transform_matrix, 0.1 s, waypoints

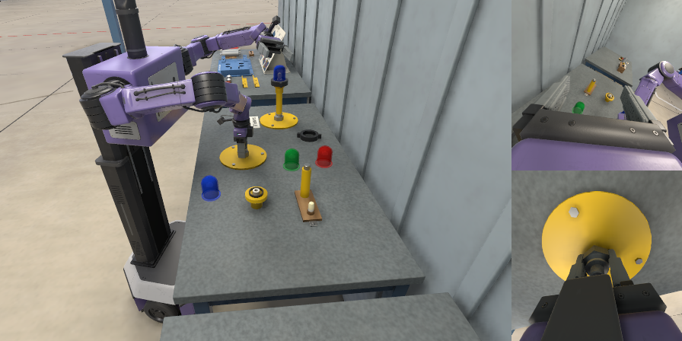R 352 127 785, 0 0 -100, 6 -100 0, 43. L 479 262 1148, 50 -84 -20, -81 -54 22, 94. Base. Camera 644 -917 1418, -18 81 -56, 98 20 -3
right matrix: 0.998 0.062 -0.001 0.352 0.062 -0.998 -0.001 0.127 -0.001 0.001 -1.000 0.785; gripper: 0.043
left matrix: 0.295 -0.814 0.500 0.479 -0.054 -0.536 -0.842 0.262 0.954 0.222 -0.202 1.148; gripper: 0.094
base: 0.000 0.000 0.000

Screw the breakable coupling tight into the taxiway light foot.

right matrix: 0.773 -0.634 -0.001 0.353 -0.634 -0.773 0.000 0.127 -0.001 0.001 -1.000 0.786; gripper: 0.033
left matrix: 0.295 -0.814 0.500 0.479 -0.054 -0.536 -0.842 0.261 0.954 0.222 -0.202 1.148
